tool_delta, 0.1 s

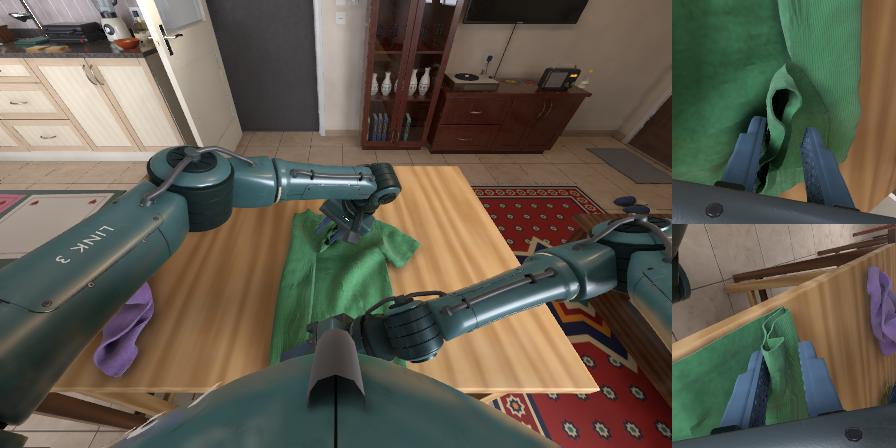R -67 448 128, -79 61 0, -61 -79 -1, 25. L -24 446 412, -52 84 17, -77 -54 33, 30. Base. Head 0 45. Camera 1279, 0 71 71, 100 0 0

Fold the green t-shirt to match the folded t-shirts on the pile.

R500502497 L499499498500500500500 B500500500
